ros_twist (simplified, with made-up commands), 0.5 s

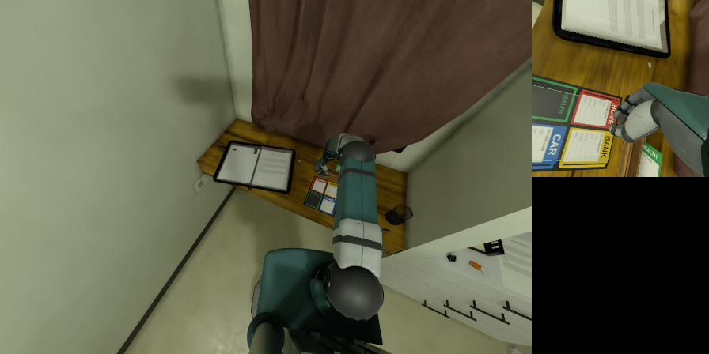R 659 -74 876, -36 -43 -83, 62 56 -56, 11, tips 15 35 123, 21 61 125, 4 61 125. Base. Camera 11 183 1734, 56 8 -82, 14 -99 0

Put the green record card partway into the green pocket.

twist: {linear: {x: 0.027, y: -0.098, z: 0.035}, angular: {x: 0.10, y: -0.48, z: -0.97}}
gripper: {position: 0.015}
thumb: {thumb_x: -0.002, thumb_y: -0.014, thumb_z: 0.005}
index: {index_x: -0.001, index_y: 0.005, index_z: 0.003}
middle: {middle_x: 0.000, middle_y: 0.004, middle_z: 0.000}
cmd_vel: {linear: {x: 0.000, y: 0.000}, angular: {z: 0.000}}
